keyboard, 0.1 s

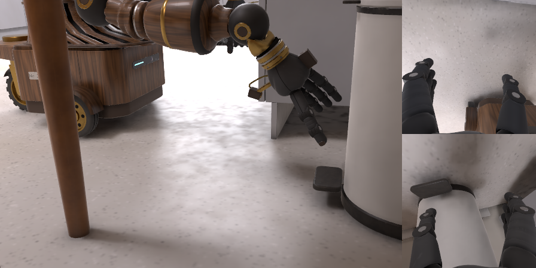R 230 246 784, 62 78 -4, 33 -21 92, 126, tips 0 -75 145, 23 74 147, 0 74 147, -23 74 147. L 111 181 1415, 0 100 0, -34 0 -94, 126, tips 0 76 145, 23 -74 147, 0 -74 147, -23 -74 147. Camera 380, -1 33 94, 100 4 0

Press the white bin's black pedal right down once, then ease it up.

R> d1 f4 s1
